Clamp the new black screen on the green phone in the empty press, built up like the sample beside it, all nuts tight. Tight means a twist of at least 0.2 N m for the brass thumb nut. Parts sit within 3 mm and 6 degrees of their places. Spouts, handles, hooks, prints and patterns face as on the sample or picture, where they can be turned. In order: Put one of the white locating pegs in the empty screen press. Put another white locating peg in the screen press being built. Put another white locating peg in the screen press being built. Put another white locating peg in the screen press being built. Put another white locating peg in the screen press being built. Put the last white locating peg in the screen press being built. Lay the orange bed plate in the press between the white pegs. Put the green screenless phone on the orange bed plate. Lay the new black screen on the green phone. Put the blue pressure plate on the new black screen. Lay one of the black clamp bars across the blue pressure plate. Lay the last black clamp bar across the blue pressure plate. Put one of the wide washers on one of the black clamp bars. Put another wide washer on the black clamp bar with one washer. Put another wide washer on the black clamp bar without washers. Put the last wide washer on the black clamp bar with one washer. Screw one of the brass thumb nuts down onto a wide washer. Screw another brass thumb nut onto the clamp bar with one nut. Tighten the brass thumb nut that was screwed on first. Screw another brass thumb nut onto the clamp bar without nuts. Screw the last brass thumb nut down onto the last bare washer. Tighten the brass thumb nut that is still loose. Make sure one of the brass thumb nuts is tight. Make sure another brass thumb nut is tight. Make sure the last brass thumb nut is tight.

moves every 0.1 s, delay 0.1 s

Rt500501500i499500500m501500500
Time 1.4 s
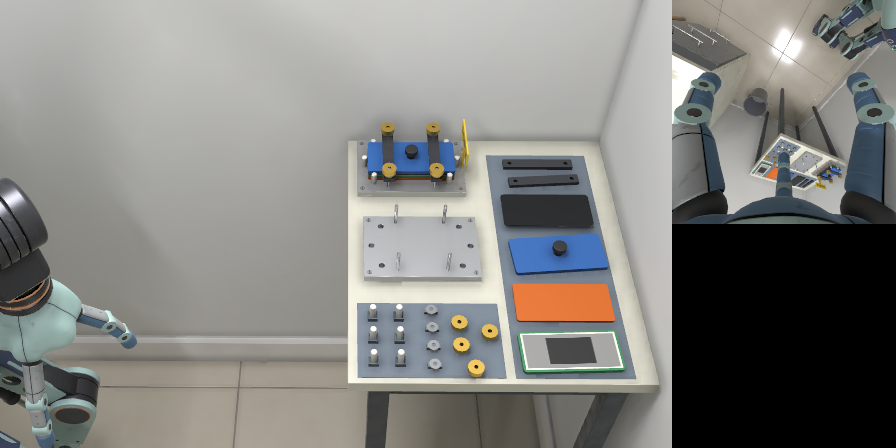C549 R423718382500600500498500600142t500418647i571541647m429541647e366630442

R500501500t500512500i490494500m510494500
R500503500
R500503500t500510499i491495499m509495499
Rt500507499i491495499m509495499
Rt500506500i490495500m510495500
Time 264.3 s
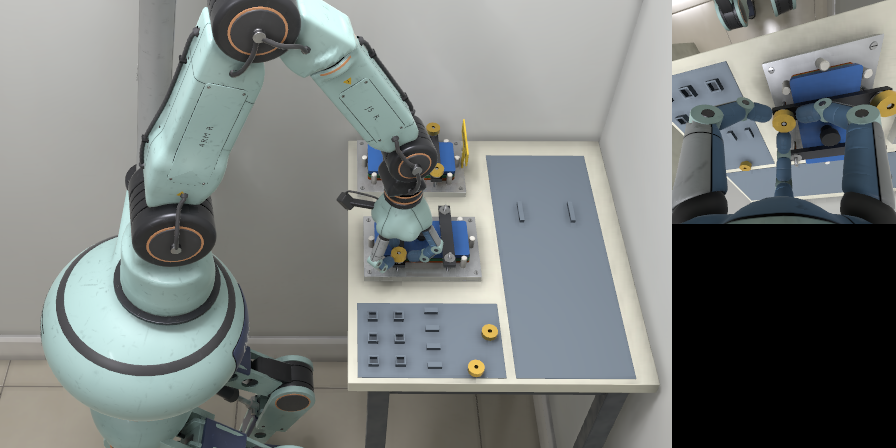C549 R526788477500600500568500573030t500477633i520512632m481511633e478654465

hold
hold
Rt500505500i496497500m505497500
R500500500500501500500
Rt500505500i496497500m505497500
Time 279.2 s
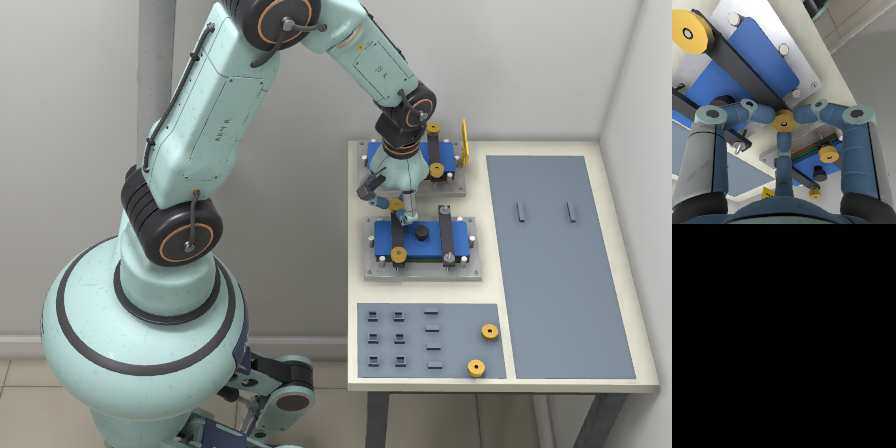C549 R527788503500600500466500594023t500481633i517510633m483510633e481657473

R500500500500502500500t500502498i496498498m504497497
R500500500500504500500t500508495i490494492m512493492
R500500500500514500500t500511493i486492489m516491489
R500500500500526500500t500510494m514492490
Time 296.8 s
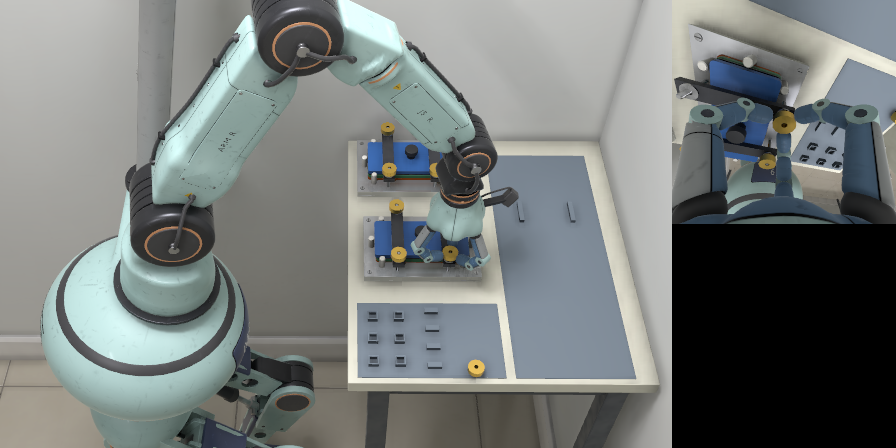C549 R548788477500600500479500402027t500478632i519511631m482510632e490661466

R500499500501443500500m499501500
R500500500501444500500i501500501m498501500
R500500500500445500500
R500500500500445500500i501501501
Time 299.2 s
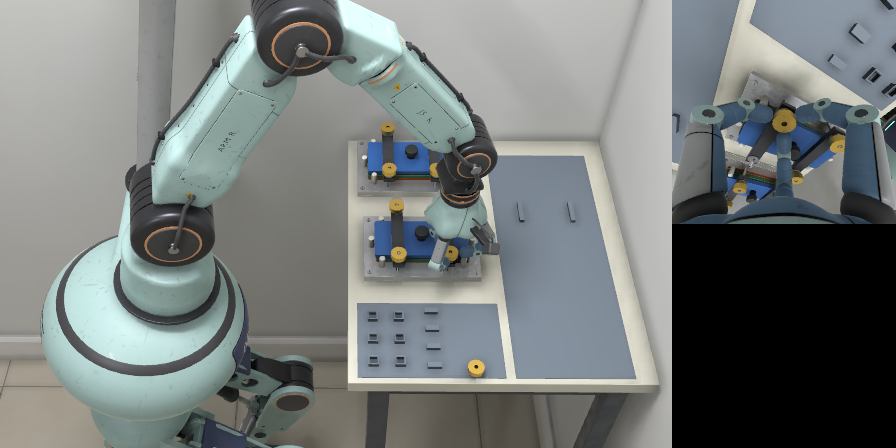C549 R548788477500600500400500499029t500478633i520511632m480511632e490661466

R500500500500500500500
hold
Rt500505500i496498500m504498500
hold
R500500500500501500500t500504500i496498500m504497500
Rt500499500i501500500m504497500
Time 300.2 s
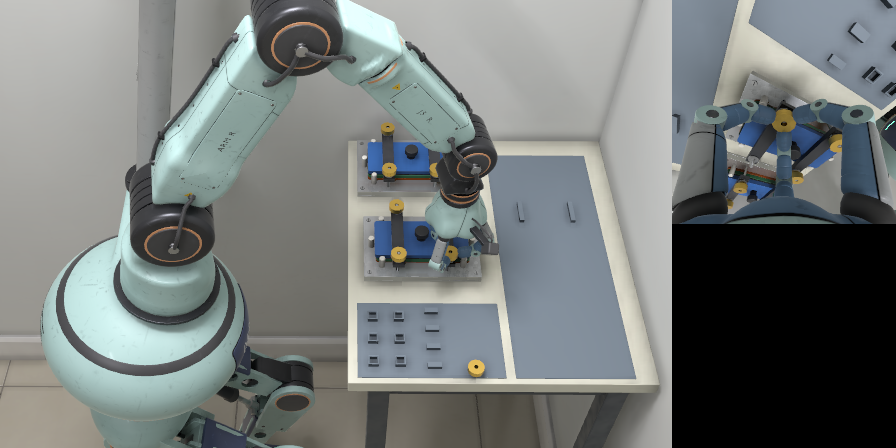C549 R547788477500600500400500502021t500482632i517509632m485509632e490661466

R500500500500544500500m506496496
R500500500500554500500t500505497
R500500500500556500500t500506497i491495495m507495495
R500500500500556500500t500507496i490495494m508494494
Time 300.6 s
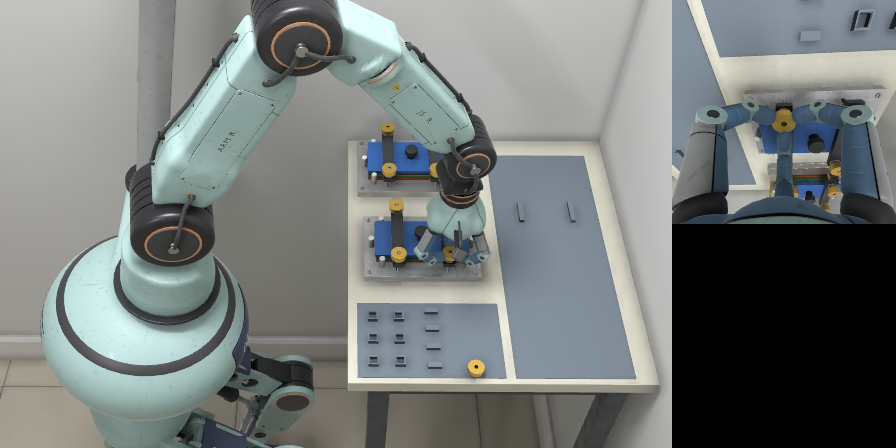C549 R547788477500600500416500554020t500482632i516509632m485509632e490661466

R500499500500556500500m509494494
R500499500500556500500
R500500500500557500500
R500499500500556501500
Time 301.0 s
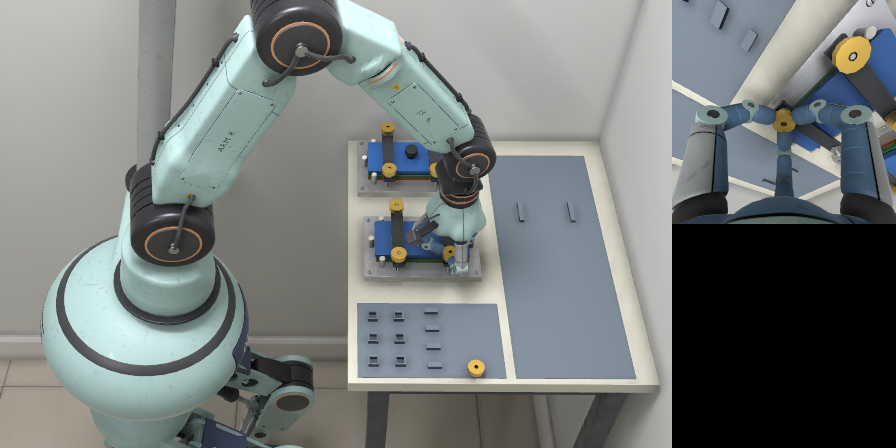C549 R548788477501600500494500600020t500482632i516509632m485509632e490660466

R500499500500556501500
R500500500500556500500
R500499500500555500500
R500499500500555500500
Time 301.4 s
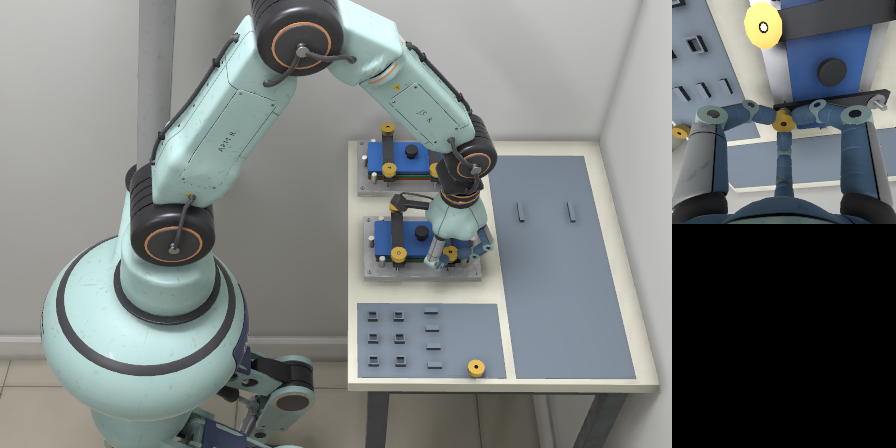C549 R548788477500600500571500570020t500482632i516509632m485509632e490661466

R500500501500556500500
R500499501500556500500
R500499500500556500500
R500499501500555500500i491494494m509493493
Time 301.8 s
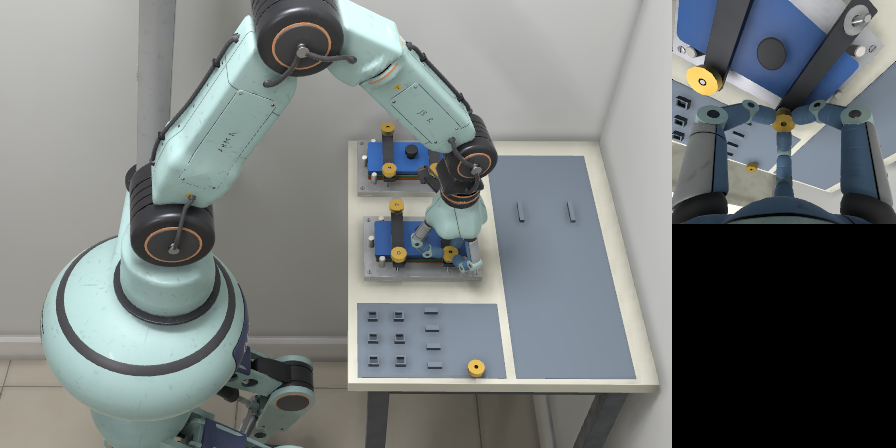C549 R548788477500600500600500494020t500482632i516509632m485509632e490661466

R500499501500556500500
R500499501500557500500
R500499501500557499500
R500499501500555499500
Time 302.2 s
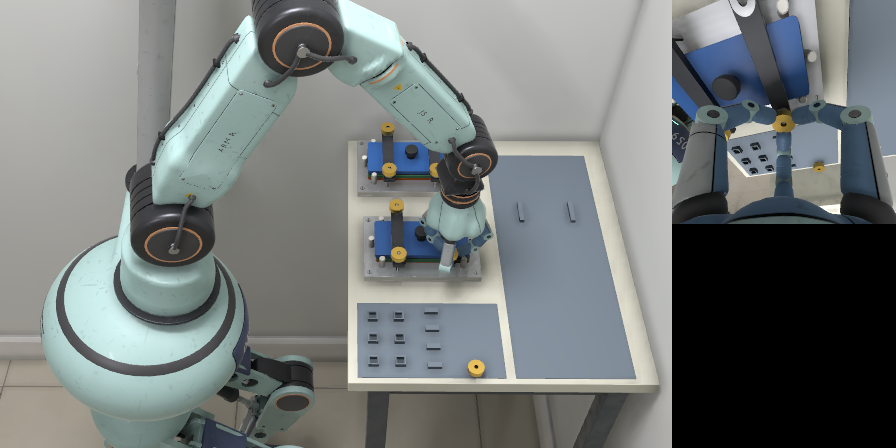C549 R548788477500600500562500421020t500482632i516509632m484509632e490661466

R500499501500556500500
R500499501500556500500
R500499501500556500500
R500499501500556500500
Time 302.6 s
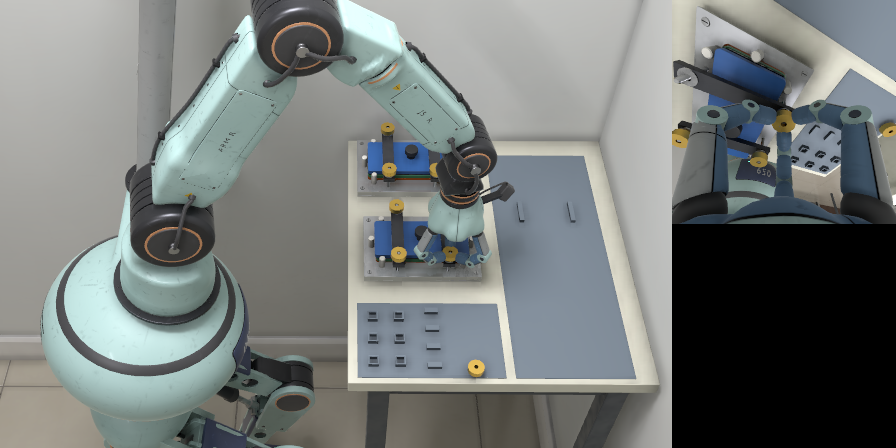C549 R547788477500600500483500402020t500482632i516509632m485509632e490661466

R500499501500556500500
R500499501500556500500
R500499501500552500500
R501499501500533500500
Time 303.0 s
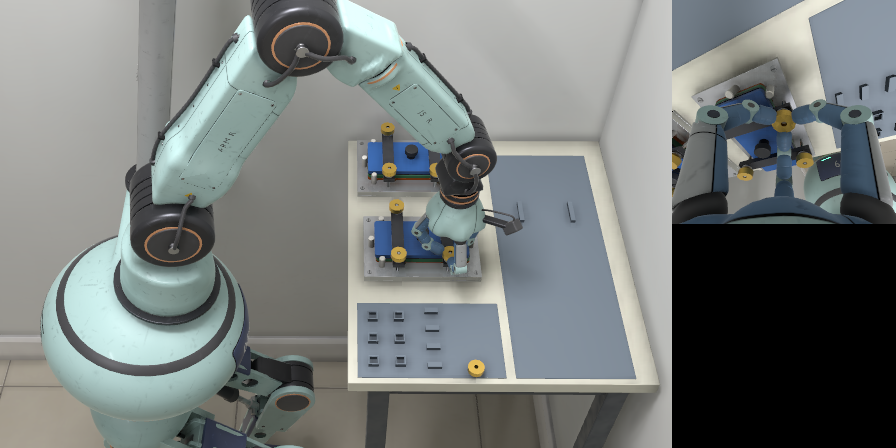C549 R547788477500600500415500447020t500482632i516509632m485509632e490661466

R501499501500511500500
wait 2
Rt500503498i495497497m505496497
Rt500499500i499500500m501500500
R500499500500498500500t500498500i502501500m498501500
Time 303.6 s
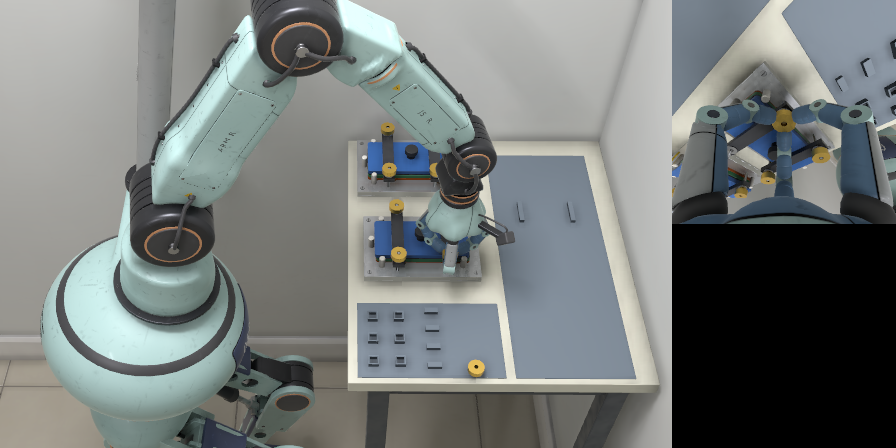C549 R547788477500600500407500464021t500482632i517509633m485509632e490661466

R500499500500494500500t500496500i503502500m496502500
R500500500500476500500
R500500500500455500500
R500500500500445500500
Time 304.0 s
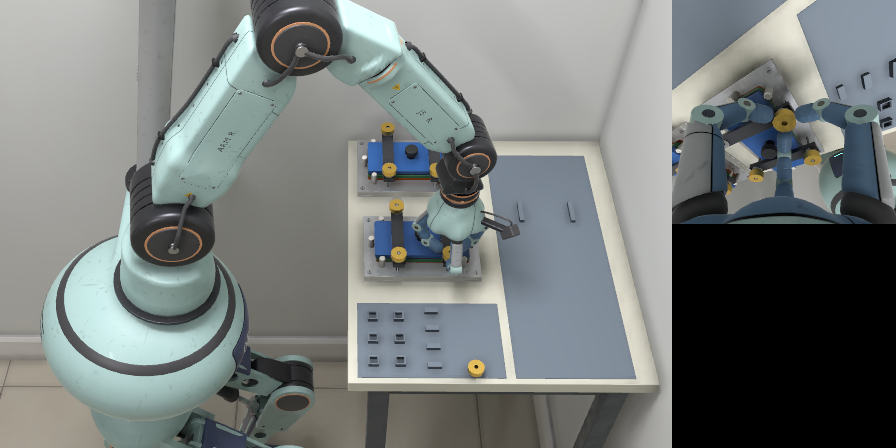C549 R547788477500600500419500441028t500478632i519511633m482511633e490660466

R500500500500445500500m499500500
R500501500500445500500
R500501500500444500500
R500500500500444500500
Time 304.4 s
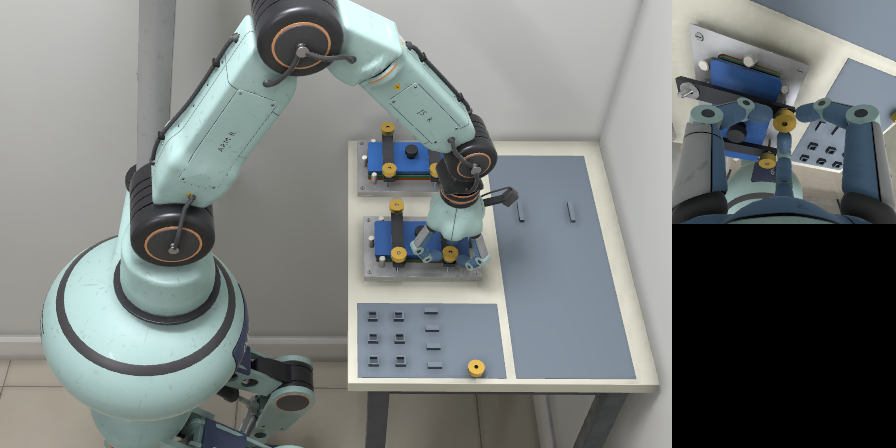C549 R547788477500600500489500401029t500477632i520511633m481511633e490661466

R500500500500444500500
R500500500500443500500
R500500500500444500500
R500500500500444500500
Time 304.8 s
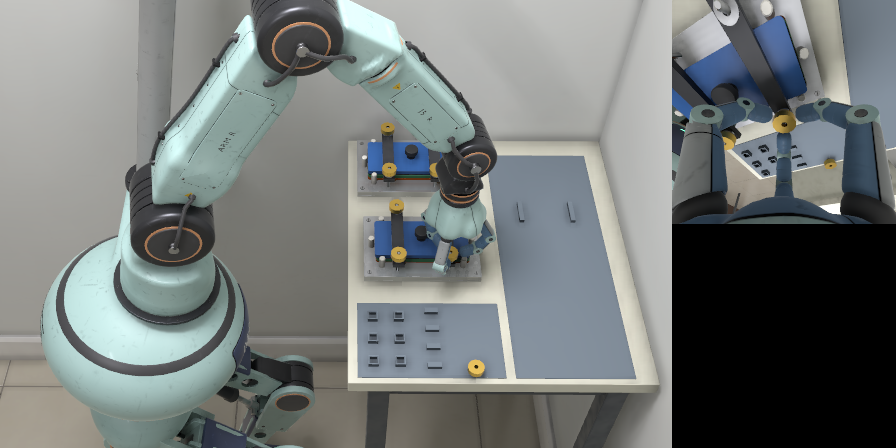C549 R547788477500600500567500426029t500477632i520511633m481511633e490661466

R500500500500444500500
R500500500500444500500
R500500500500445500500
R500500500500445500500
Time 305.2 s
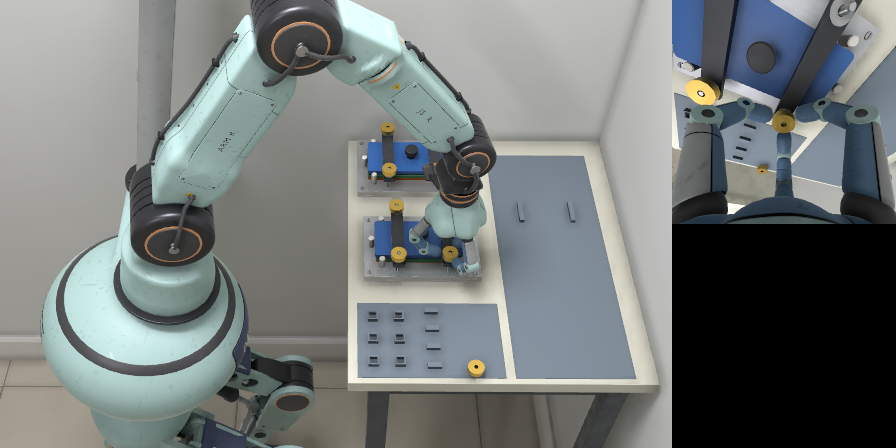C549 R547788477500600500600500491029t500477632i520511633m481511633e490661466

R500500500500444500500
R500500500500444500500
R500500500500444501500
R500500500500445500500
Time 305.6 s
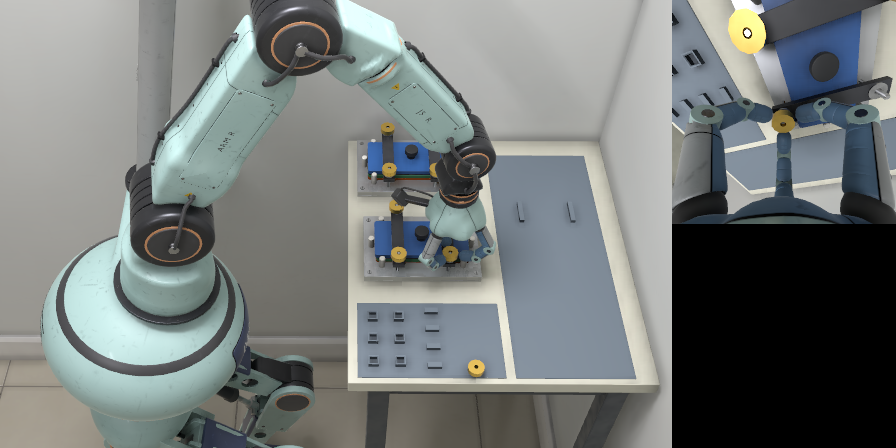C549 R547788477500600500566500575029t500477632i520511633m481511633e490660466

R500500500500444500500
R500500500500444500500
R500500500500444500500
R500500500500444500500
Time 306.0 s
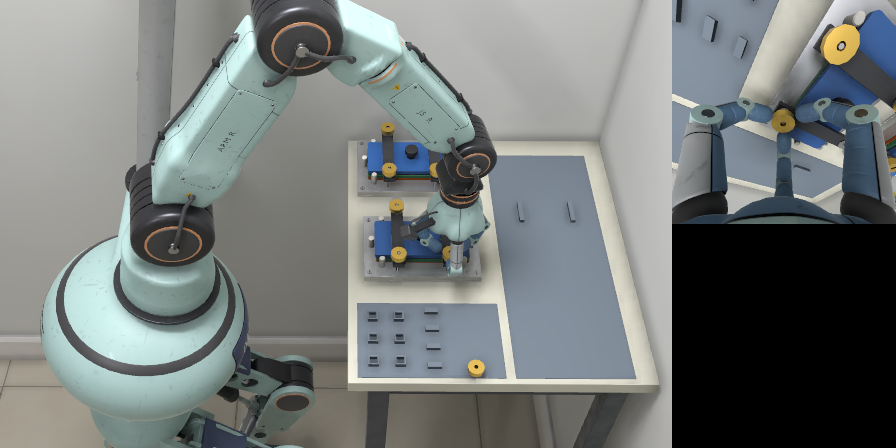C549 R547788477500600500498500600029t500477632i520511633m481511633e490661466

R500500500500445500500
R500500500500445499500
R500500500500444499500
R500500500500444500500
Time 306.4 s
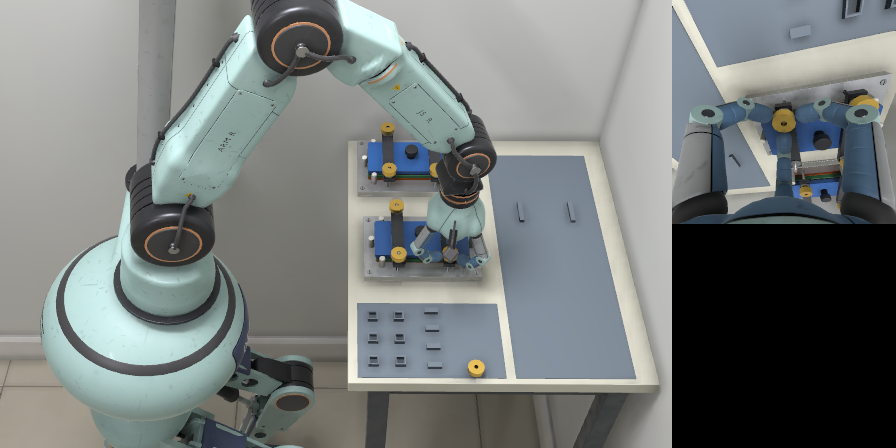C549 R548788477500600500418500557029t500477632i520511633m481511633e490661466

R500500500500448500500
R500500500500468500500
R500500500500489500500
hold
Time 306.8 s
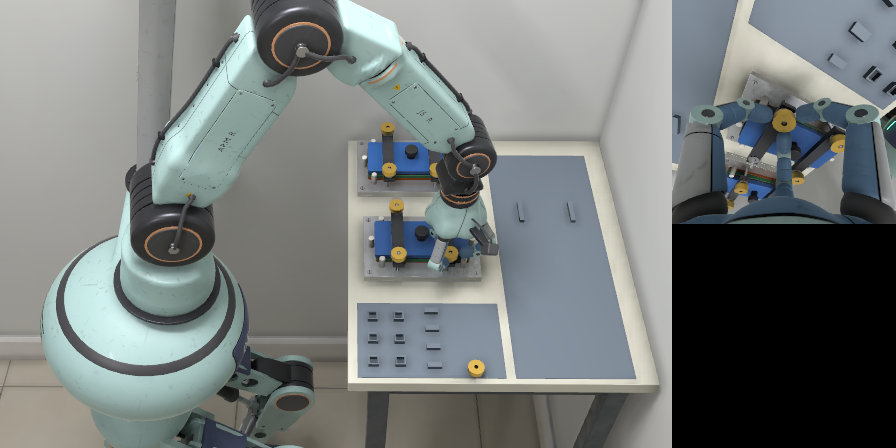C549 R547788477500600500400500500029t500477632i520511633m481511633e490661466

hold
Rt500505500i495497500m504497500
hold
R500500500500501500500t500504500i495497500m504497500
Rt500498500i500500499m505498500
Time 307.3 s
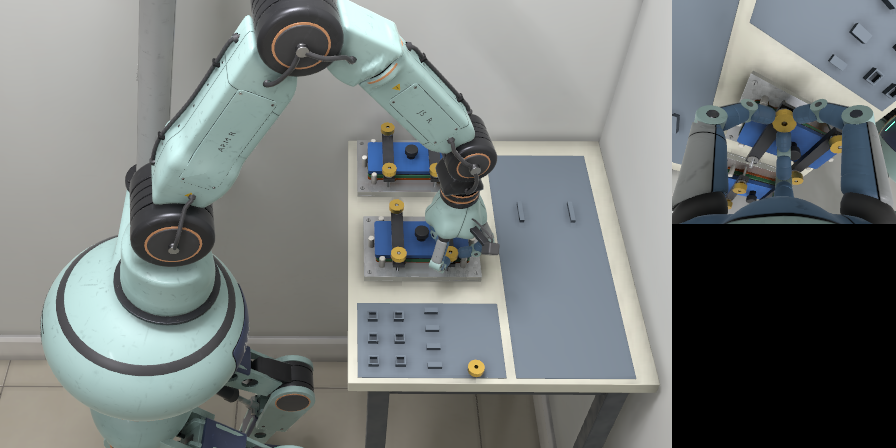C549 R548788477500600500400500500023t500481633i517510633m483509633e490661466

R500500500500502500500t500501499i497498498m503499498
R500500500500506500500t500504497i492496495m506497495
R500500500500524500500t500506497i491495495m507496495
R500500500500544500500
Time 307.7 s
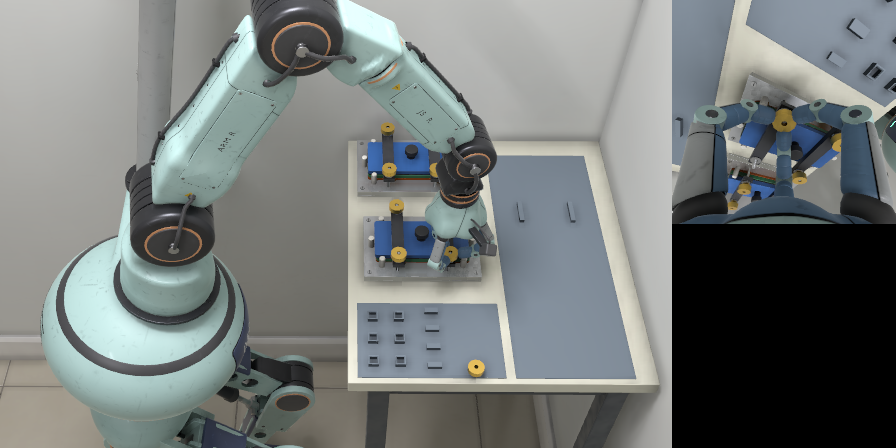C549 R547788477500600500400500509021t500481632i516509633m485509632e490661466

R500500500500554500500m507496495
R500500500500556500500t500506497i490495494m508495495
R500499500500556500500i489494493m509495494
R500499500500556500500t500507496
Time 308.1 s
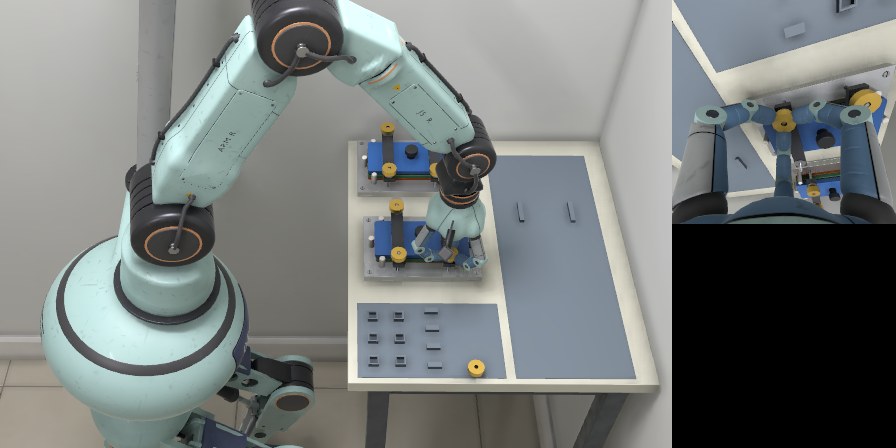C549 R548788477500600500437500578020t500481632i516508633m485508632e490661466

R500500500500557500500
R500499500500556501500
R500499500500555501500
R499499500500556500500
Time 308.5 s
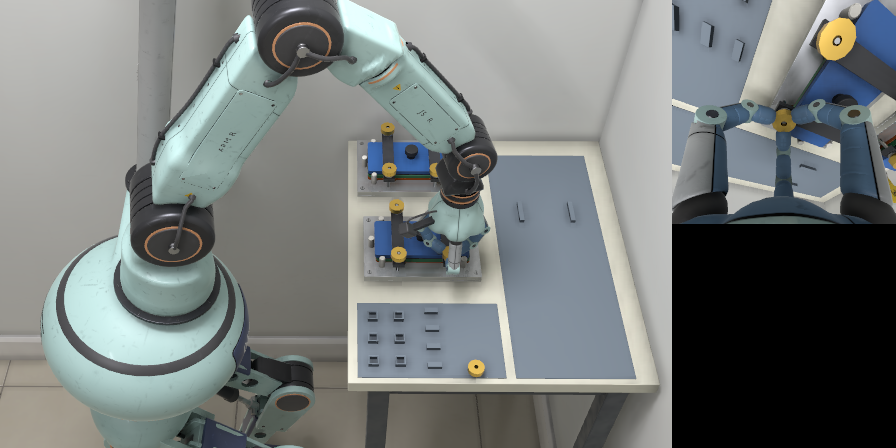C549 R548788477500600500516500599020t500481632i516508633m485508632e490661466

R499499500500556500500
R500499501500556500500
R500499501500556500500
R500499501500556500500
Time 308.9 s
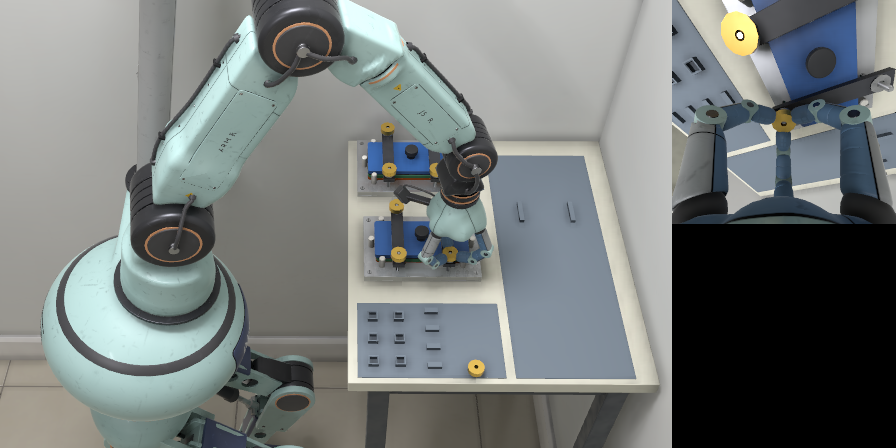C549 R548788477500600500584500554020t500481632i516508633m485508632e490661466

R500499501500556500500
R500499501500555500500
R500499501500555500500
R500499501500556500500
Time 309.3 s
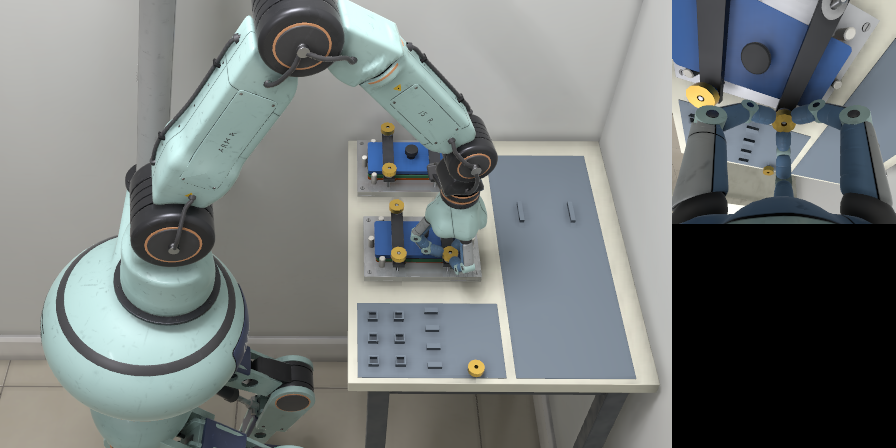C549 R547788477500600500596500473020t500482632i515508633m485508632e490661466

R500499501500556499500
R500499501500556499500m510494493
R500499501500556500500
R501499501500556500500
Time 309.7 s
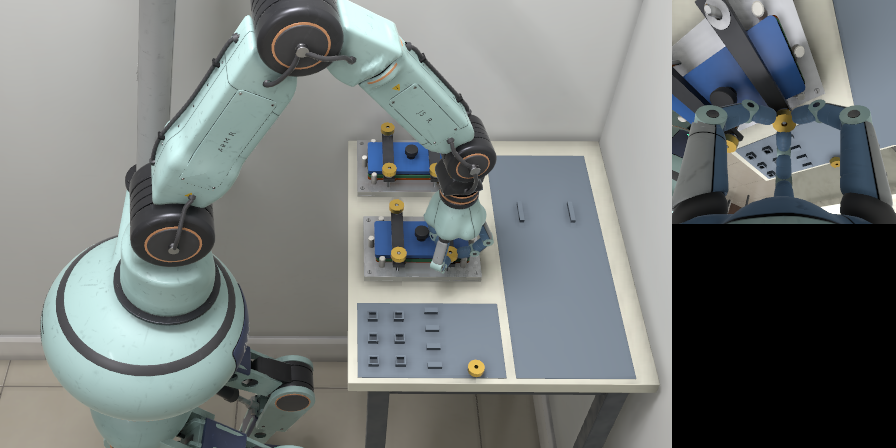C549 R547788477500600500553500415020t500482632i516509633m485508632e490661466

R501499501500556500500
R501499501500556500500
R501499500500556500500
R501499500500556499500
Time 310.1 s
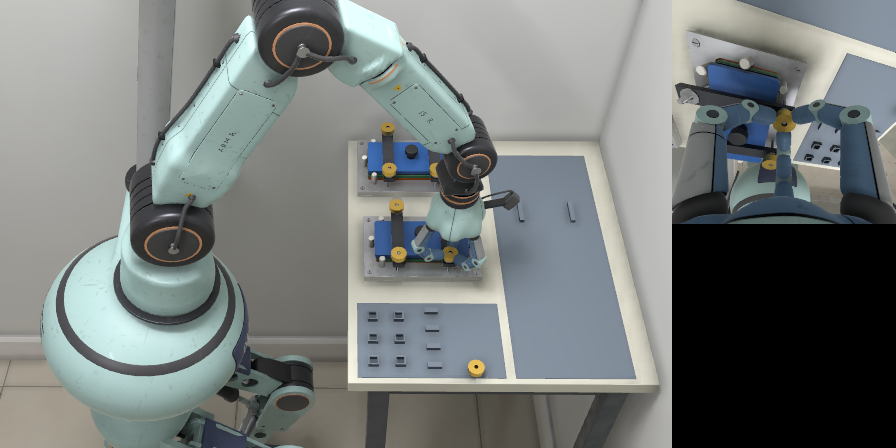C549 R547788477499600500462500407020t500482632i516509633m485508632e490661466

R501499500500556499500
R500499500500552500500
R500499500500533500500
hold
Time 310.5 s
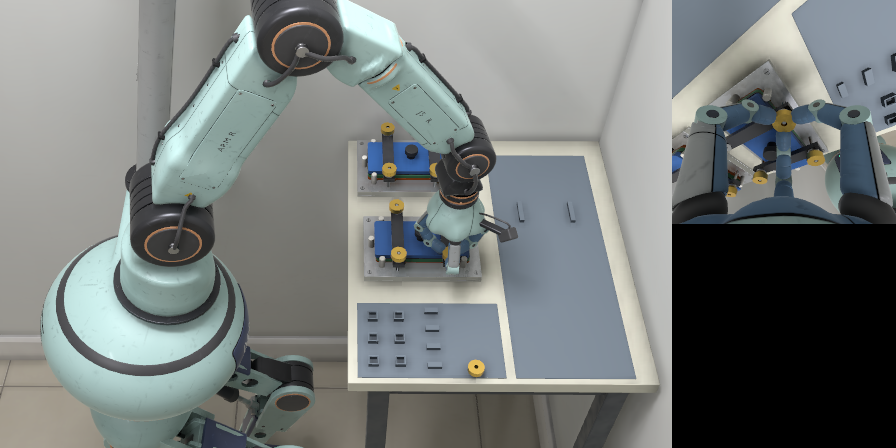C549 R547788477500600500408500460020t500482632i516509633m485508632e490661466

Rt500505497i491495494m508495494
Rt500504497i493496495m506496495
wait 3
R501498500
hold
hold
Rt500504498i494496496m506496496
Rt500501499i498499499m502499499
R500498500500499500500t500499500i501500500m499501500
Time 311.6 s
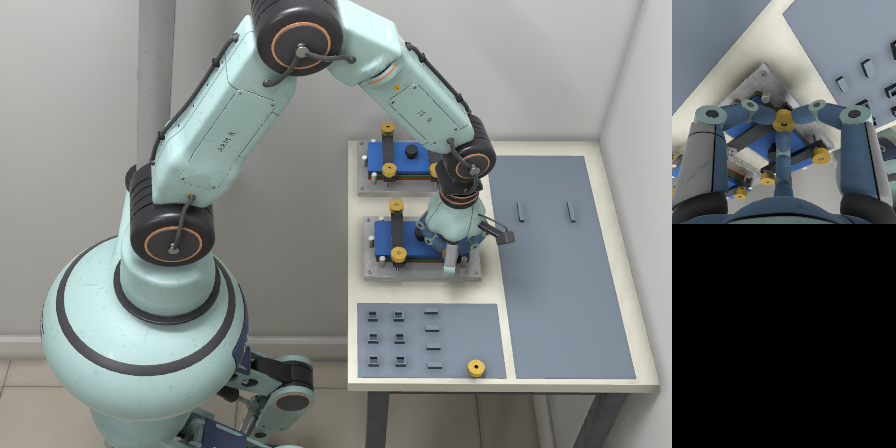C549 R547788477500600500407500464020t500481632i516509633m484508632e490661466

R500497500500498500500t500497500i503501500m497502500
R500493500500494500500t500495500i504502499m496502499
R500490500500487500500t500495500i506503499m495503500
R500490498500475501500i504503500
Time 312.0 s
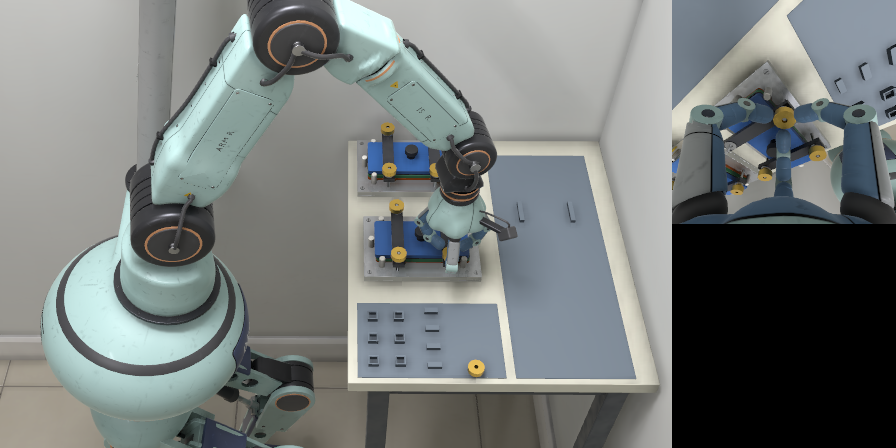C549 R548787477501600500409501460027t500478632i518510633m481510632e489660466

R500491494500464501500
R502493486500454500500
R504495478500446500500m500501500
R505498469500442500500
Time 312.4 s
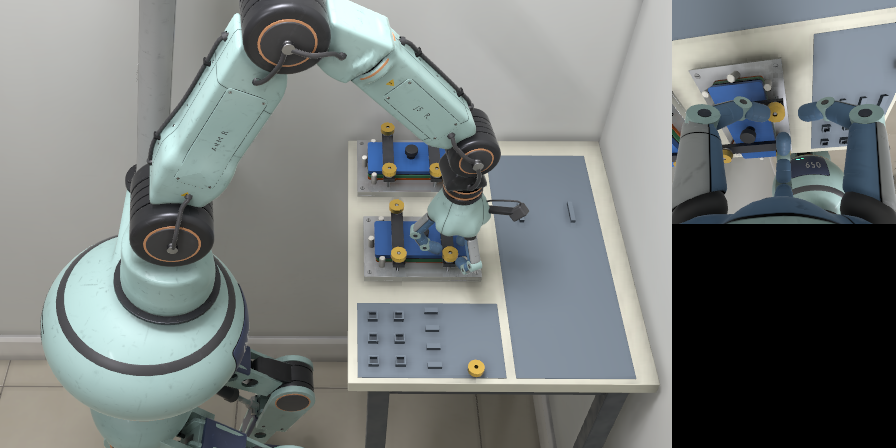C549 R548783474500600500440500420035t500475632i522513633m478512633e486659465

R506499462500441500500
R506499459500441500500
R506500458500440500500
R506501458500441499500
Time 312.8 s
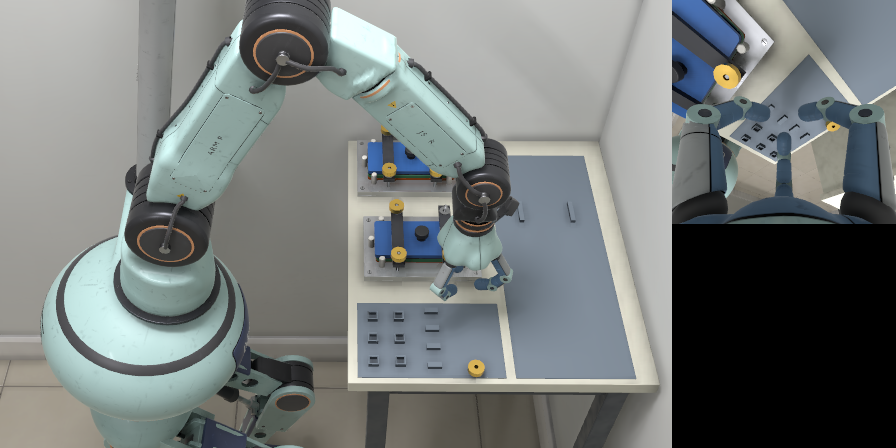C549 R551782456500600501534501406035t500475632i522513633m478513633e487659460

R506503459499441499500
R506507460499442500500
R507511461499442500500
R505516469499449500500
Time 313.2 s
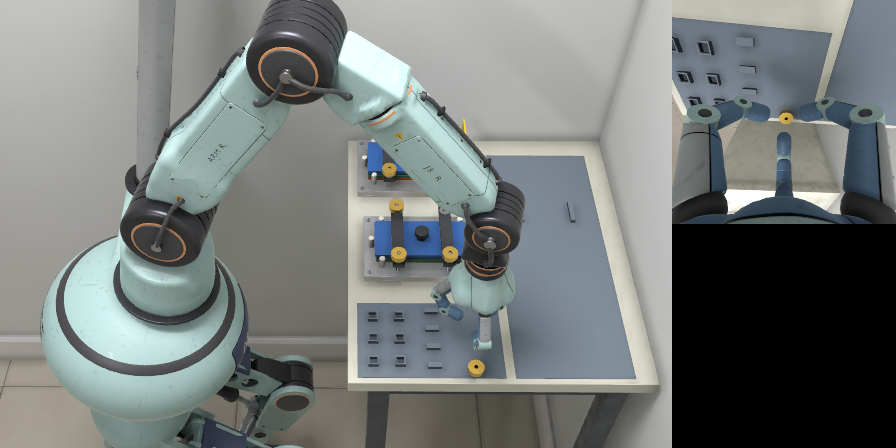C549 R553784438500600501594500467035t500475632i522513633m478513633e491661455

R503520478499458500500
R502519489500470500500
R501515496500482500500
R500509500499491499500
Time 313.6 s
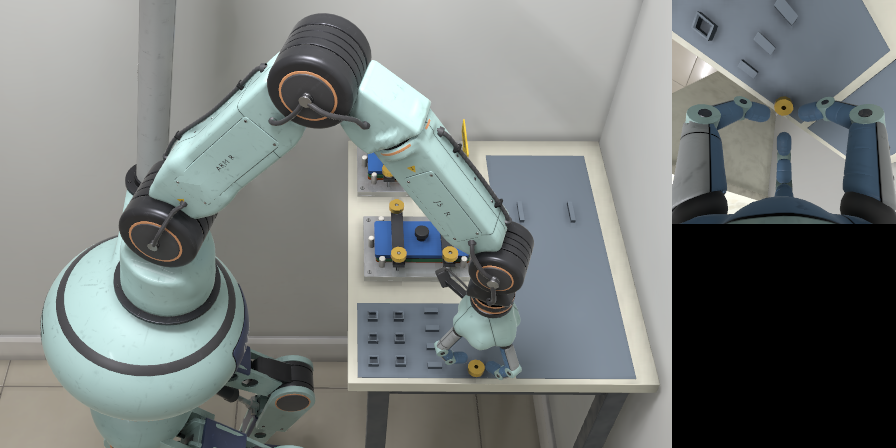C549 R555791430500600501598500518035t500475632i522513633m478513633e497666450

hold
R500499500500500500500
R500499500
hold
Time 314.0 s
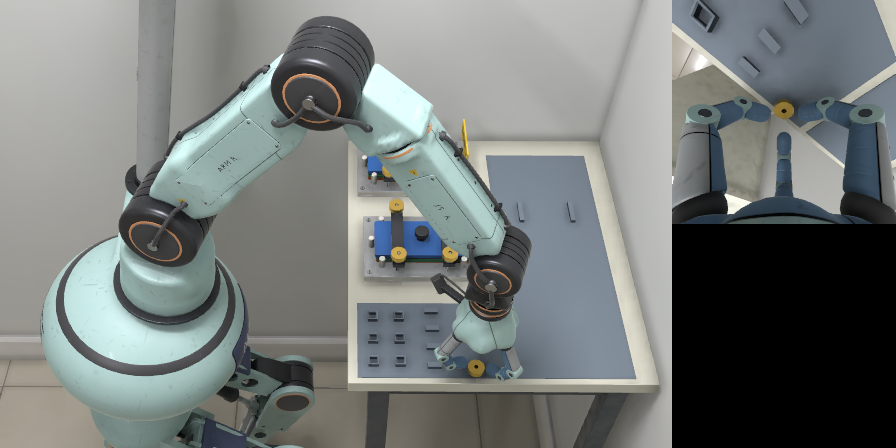C549 R555793430500600500597500526035t500475632i522513633m478513633e498667449

hold
hold
hold
R500501500
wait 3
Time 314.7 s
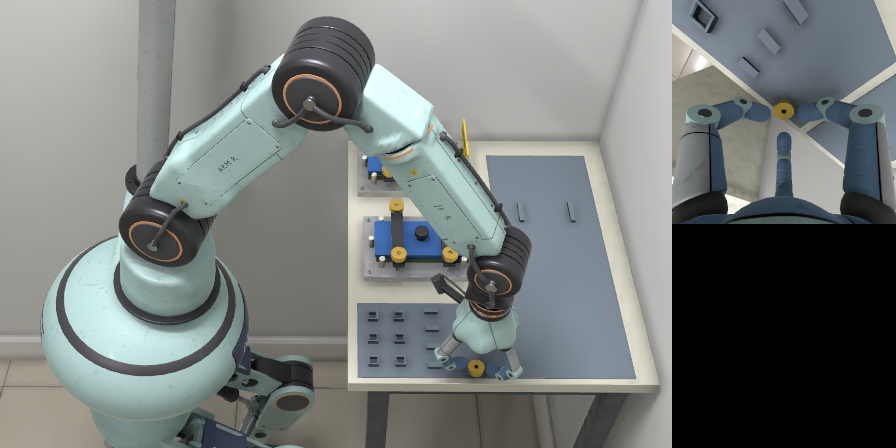C549 R555793430500600500597500526035t500475632i522513633m478513633e498667449

R500508500
R500516500
R500517500
R500513500
